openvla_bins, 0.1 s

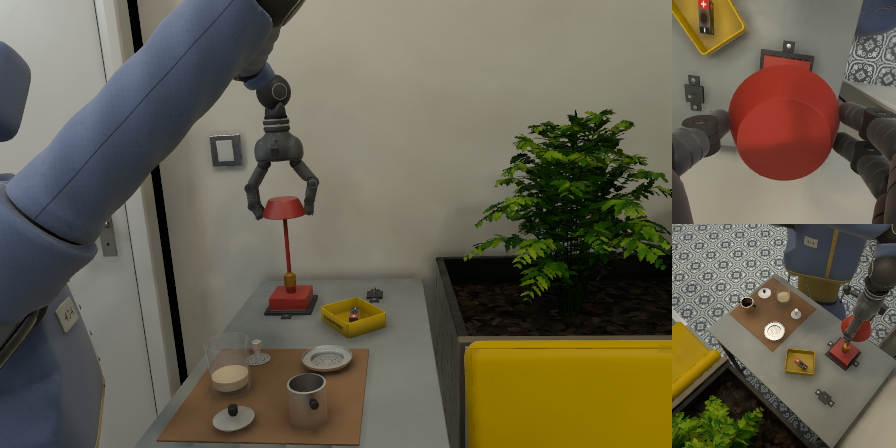R -122 -37 1178, 6 97 23, -100 5 6, 92, tips 0 -58 177, 15 57 178, -15 56 178. Base. Camera 1279, -6 -97 -22

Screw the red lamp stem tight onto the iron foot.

128 128 128 131 165 137 130 128 128 128 128 128 128 128 128 128 128 128 128
